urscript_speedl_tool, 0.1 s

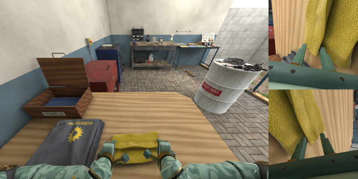R 137 548 222, 2 70 72, 6 -72 69, 37. L -114 549 216, 3 70 71, -4 71 -70, 36. Base. Head 0 36. Camera 1396, 0 59 81, 100 0 0

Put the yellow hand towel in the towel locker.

speedl(in_tool([-0.002, -0.011, -0.025, 0.59, -0.02, 0.03]), a=5) # right
rq_move(156) # right
speedl(in_tool([0.000, 0.012, -0.025, -0.57, 0.00, 0.00]), a=5) # left
rq_move(158) # left
set_base([0.000, 0.000, 0.00])
set_head([0.00, 0.00])
